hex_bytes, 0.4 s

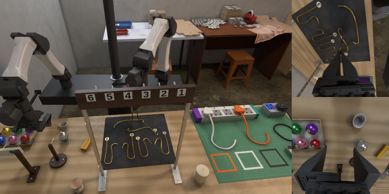R -490 635 575, 0 100 1, 100 0 2, 75. L -55 601 649, 4 97 -25, 14 24 96, 3. Camera 734, 0 63 78, 100 -1 0

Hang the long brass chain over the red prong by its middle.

80080080080080080000079C6C138CB3C71C826FDB
